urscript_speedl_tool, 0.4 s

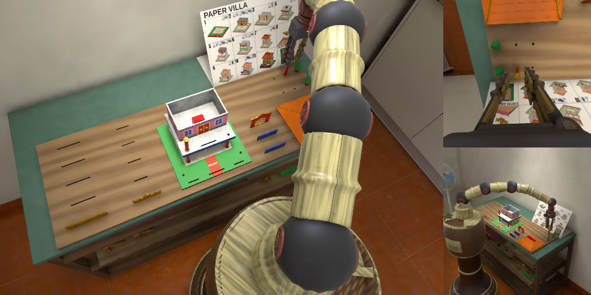R 333 863 877, 0 100 -1, -91 -1 -42, 36. Base. Camera 984, 5 88 47, 100 -6 0

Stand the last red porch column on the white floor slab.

speedl(in_tool([-0.007, -0.002, 0.070, 0.00, 0.00, 0.00]), a=5)
rq_move(186)
set_base([0.000, 0.000, 0.000])
